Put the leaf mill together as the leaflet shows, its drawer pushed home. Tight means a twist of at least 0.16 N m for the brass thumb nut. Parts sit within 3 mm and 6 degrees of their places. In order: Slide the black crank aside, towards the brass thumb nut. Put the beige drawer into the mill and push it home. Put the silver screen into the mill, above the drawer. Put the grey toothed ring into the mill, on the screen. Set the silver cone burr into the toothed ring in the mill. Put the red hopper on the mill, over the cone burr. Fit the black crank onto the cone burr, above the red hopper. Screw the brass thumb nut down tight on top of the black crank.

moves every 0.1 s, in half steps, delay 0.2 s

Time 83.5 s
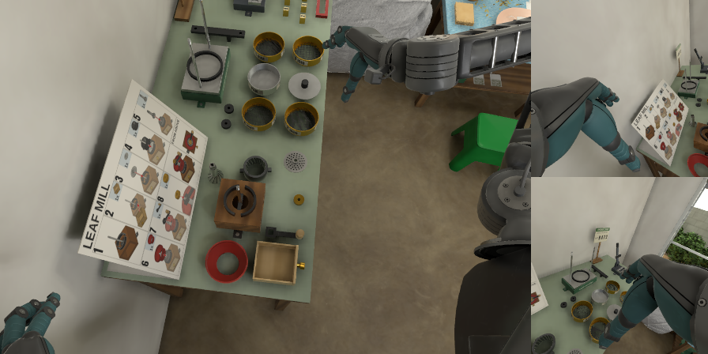C567 R540656371467594509476482595096t515488623i521606624m504606625r487607622e647636370 L449624247502595533569522431096t515512623i521394624m504394625r487393622e513646174

hold
R500496500 L500496500
R500488500e500488500 L500488500e500488500
R500476500e500474500 L500474500e500476500
R500464500e501460499 L500464500e500464500
R500454500e499460501 L500456500e501456501
R500448500e497460503 L500448500e500450503
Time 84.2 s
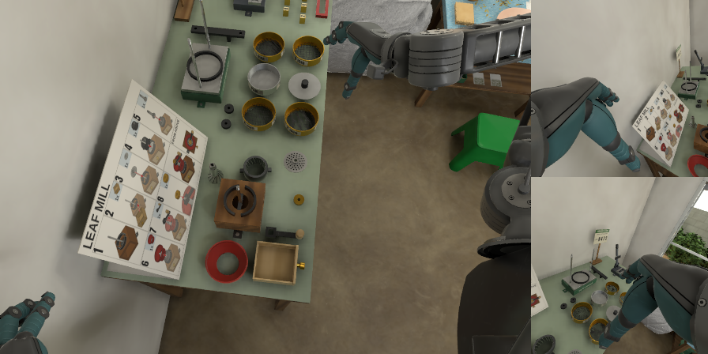C567 R540650371467594509476482595096t515488623i521606624m504606625r487607622e647631370 L449617247502595533569522431096t515512623i521394624m504394625r487393622e513641174

R500450500e499458501 L501448501e500450503
R500456500e500456500 L500456500e500456500
R500456500e500456500 L500458500e500456500
R500460500e500456500 L500460500e500460500
R500458500e500456500 L500456500e500456500
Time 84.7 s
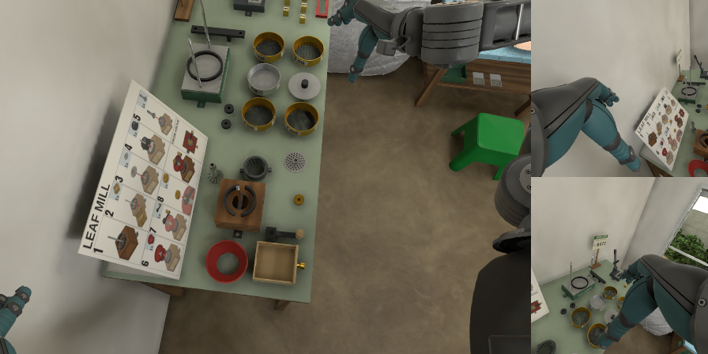C567 R540638371467594509476482595096t515488623i521606624m504606625r487607622e647619370 L449605247502595533569522431096t515512623i521394624m504394625r487393622e513628174

R500456500e500454500 L500458500e500456500
R500454500e500454500 L500454500e500454500
R500454500e500454500 L500456500e500454500
R500456500e500456500 L500456500e500454500
R500458500e500456500 L499458499e500458500
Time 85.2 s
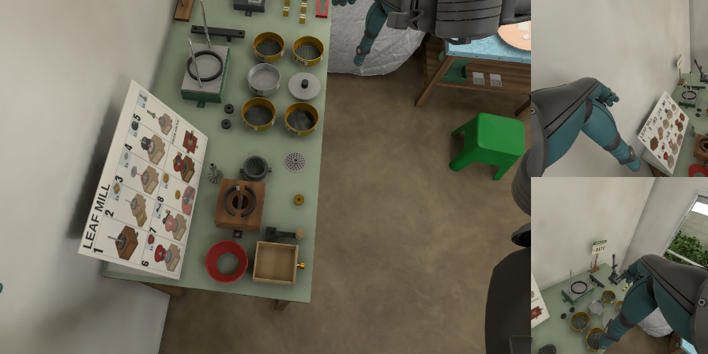C567 R540626371467594509476482595096t515488623i521606624m504606625r487607622e647607370 L449593247502595533569522431096t515512623i521394624m504394625r487393622e513616174

R500456500e500456500 L500456500e500456500
R500458500e500456500 L500458500e500458500
R500466500e503456497 L500466500e499464496
R500478500e503464497 L500478500e499476496
Re501484499
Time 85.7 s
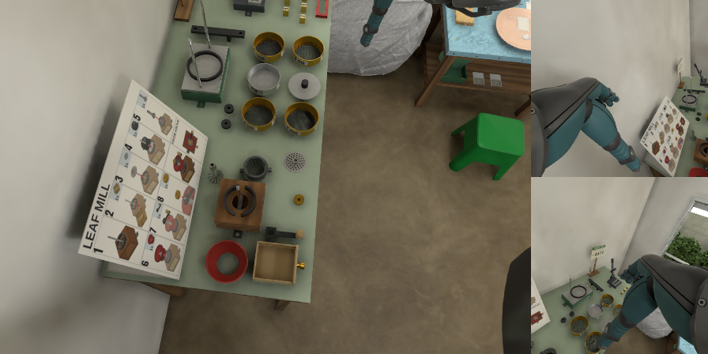C567 R540615371467594509476482595096t515488623i521606624m504606625r487607622e647595370 L449582247502595533569522431096t515512623i521394624m504394625r487393622e513605174

R500498500
hold
hold
hold
hold
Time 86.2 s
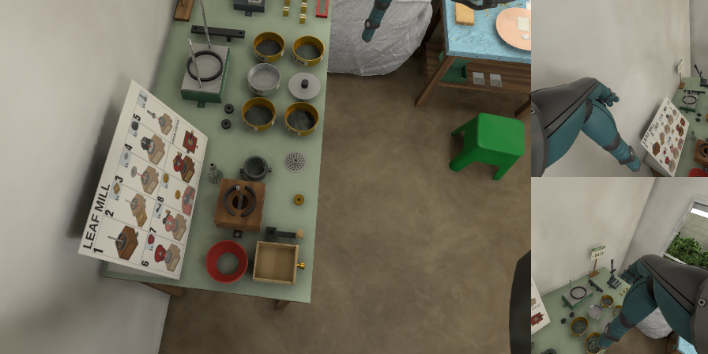C567 R540614371467594509476482595096t515488623i521606624m504606625r487607622e647593370 L449581247502595533569522431096t515512623i521394624m504394625r487393622e513604174

Ri499500500m500495500r500499500
Ri497500500m500471496r500482501
Ri495500500m501447477r501452490
Rm502448460r502438461
Ri497500500m502470456r502457449
Rm501490472
Rm500499489r501498481
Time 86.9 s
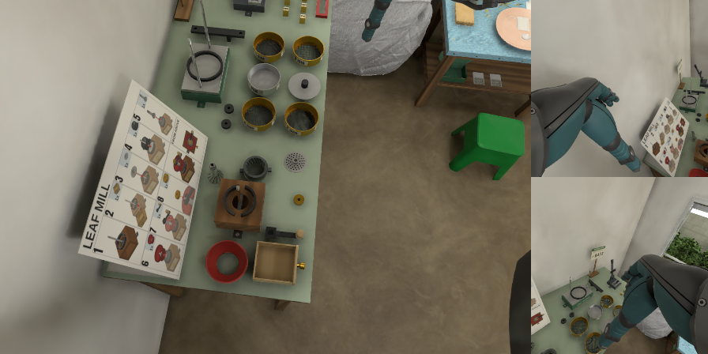C567 R540614371467594509476482595073t515488623i516604624m505548594r489546597e647593370 L449581247502595533569522431096t515512623i521394624m504394625r487393622e513604174

Rm500499497r500500492
Rr500500496
R499500499
R495502497496500501500
R491508492493500504500
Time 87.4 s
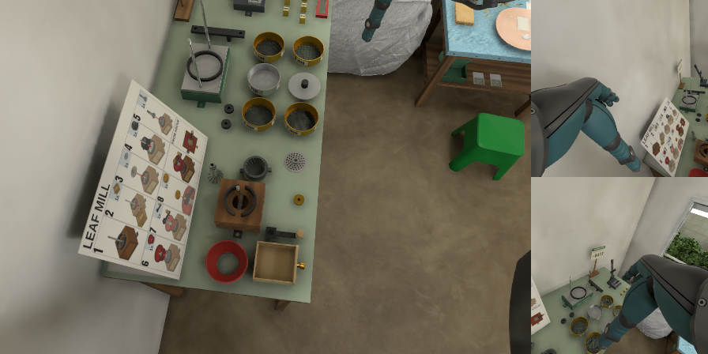C567 R540614371467594509476482595072t515488623i515605624m506544575r490540566e647593370 L449581247502595533569522431096t515512623i521394624m504394625r487393622e513604174

R485514486488500505500e493494501
R477518480484502506500e486490505
R473522476480502507500e478498509
R471528470474504507500e478500511
R467532465470506508500e475498511
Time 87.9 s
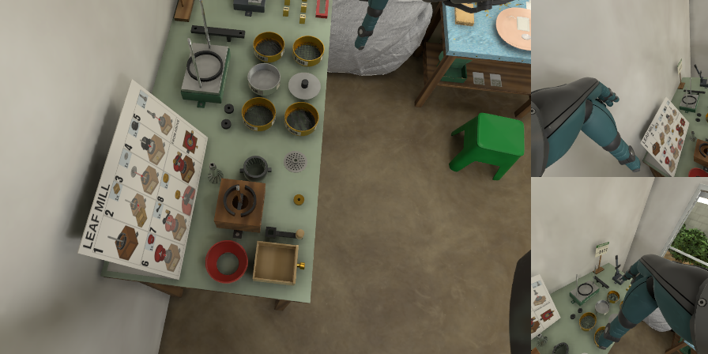C567 R535617367464593500477491597071t515488623i515605624m506543575r490540566e644593372 L449581247502595533569522431096t515512623i521394624m504394625r487393622e513604174

R463536458464506508500e471498512
R460540452460508509500e467502514
R459544448456514507500e464504516
R462548442449518505500e462506515 L500500500
R464550438445520504500e464510513
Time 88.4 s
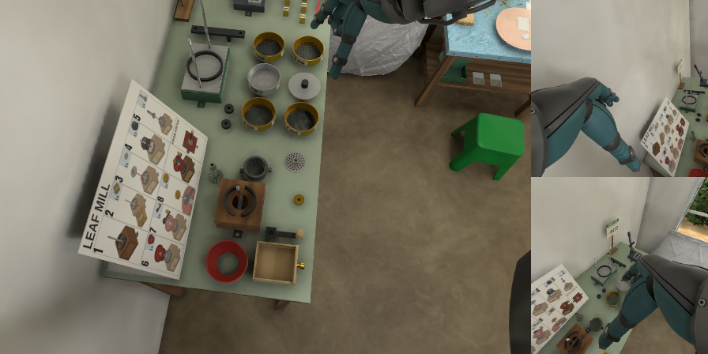C567 R526627355456586473483521596071t515488623i515605624m506543575r490540566e635593375 L449581247502595533569522431096t515512623i521394624m504394625r487393622e513604174

R464550436442526501500e459514515
R466552431436530498500e455518513
R469554429431536492500e455522513
R472554429429542486500e455528513
R474556429426546480500e457536512
